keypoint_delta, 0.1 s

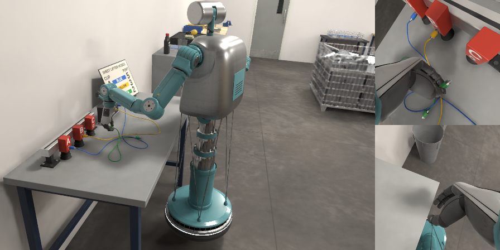R 83 653 2134, -43 77 -48, 31 62 72, 31, tips 15 24 124, 21 70 125, 4 69 125. L -378 727 1493, 15 85 50, 17 -52 84, 6, tips 14 -30 125, 22 -53 125, 3 -50 126. Base. Camera 1615, 3 42 91, 100 -6 0

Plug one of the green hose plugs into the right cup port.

R500500500501503503499497497t500500500i500499500m500500500 L467502503494502497497496507t503477493i498514494m501508496 B500500500
